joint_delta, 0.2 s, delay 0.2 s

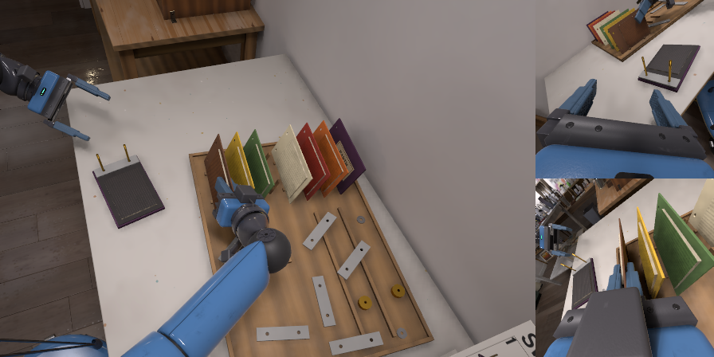R joints 10 3 79 68 -62 -64, 567 -119 78, 56 73 -39, 64 -68 -34, 11. L joints 27 25 48 66 -93 39, 568 231 82, 26 -89 -37, -87 -5 -50, 94. Torso joints 761. Base. Camera 166 -346 758, 55 19 -81, 46 -88 11

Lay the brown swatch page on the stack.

R513508567468458570489 B500500500
